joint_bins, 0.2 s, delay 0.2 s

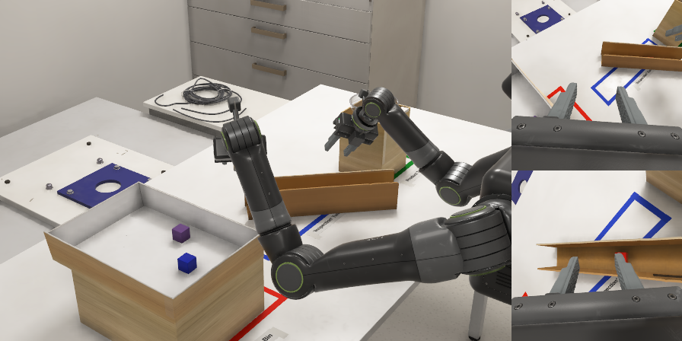R joints 44 18 92 13 -99 56, 693 -279 191, 58 -5 -81, -60 -70 -39, 50. L joints 59 22 87 53 -96 -17, 694 145 342, 51 -57 -64, -74 -67 0, 55. Torso joints 634. Camera -249 1275 1111, 55 -69 -48, -79 -61 -2

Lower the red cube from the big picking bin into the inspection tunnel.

done
